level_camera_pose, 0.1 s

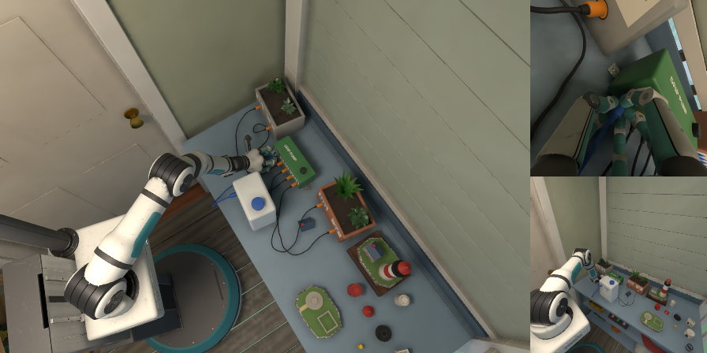R -29 1443 576, 70 61 38, 51 -5 -86, 11, tips 0 -14 146, 16 -6 143, 7 12 146, -6 12 144, -16 -5 144. Base. Camera 1474, -4 95 32, 100 4 0
R493861394570561538551495414011t500500500i500500500m500500500r500500500l500500500 B500500500

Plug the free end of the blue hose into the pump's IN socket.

R494861395570556545549507413015t500523483i474510480m481473474r516474476l529509479
